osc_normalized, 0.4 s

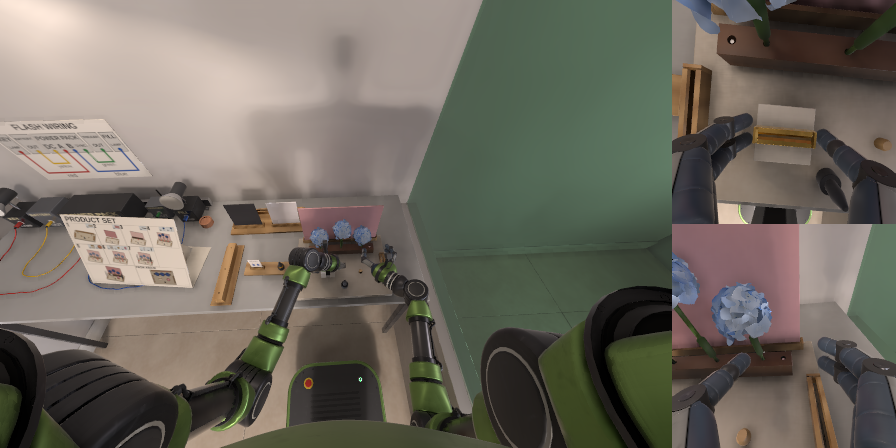R 545 -191 898, 94 4 -33, 4 -100 -1, 74, tips 0 -46 145, 12 45 147, -12 45 147. L 508 4 840, 31 1 -95, -1 -100 -2, 68, tips 0 43 145, 12 -42 146, -12 -42 146. Base. Camera 107 -5 1669, 60 -4 -80, -6 -100 0

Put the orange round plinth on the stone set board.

[-0.220, 0.109, 0.409, -0.033, 0.330, 0.145, -0.17, 0.000, 0.000, 0.000, 0.000, 0.000, 0.000, 0.000, 0.000, 0.000, -0.036, 0.096, 0.323, -0.017, -0.042, -0.014, -0.08, 0.000, 0.000, 0.000, 0.000, 0.000, 0.000, 0.000, 0.000, 0.000, 0.000, 0.000, 0.000]
